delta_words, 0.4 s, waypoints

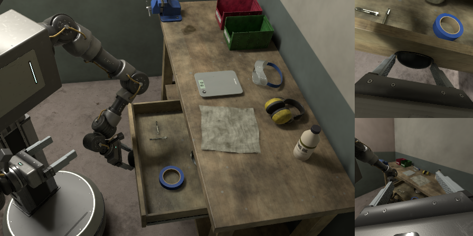R -269 804 551, 65 7 76, 73 -34 -59, 110. L -131 1364 890, 67 74 13, 18 1 -98, 92. Camera 1406, 5 77 64, 100 -6 0

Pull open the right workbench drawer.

R left 1 up 1 away 2 tipaway 0 L left 59 up 1 near 6 tipnear 1 cw 1 tipleft 2 close 10
